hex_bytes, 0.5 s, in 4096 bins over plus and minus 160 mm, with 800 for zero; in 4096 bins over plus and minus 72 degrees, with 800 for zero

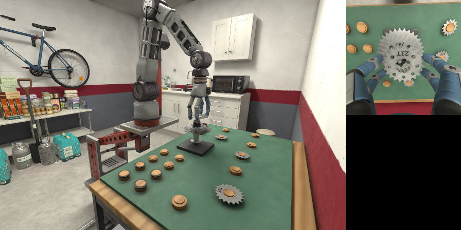R 127 180 722, 1 100 -1, 61 0 80, 80, tips 18 -49 147, 18 47 146, -18 47 147, -18 -47 147. Camera 359, 0 24 97, 100 -1 0

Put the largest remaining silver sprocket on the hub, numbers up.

82D7AF84F800800800643800800800800800800800800800800800800
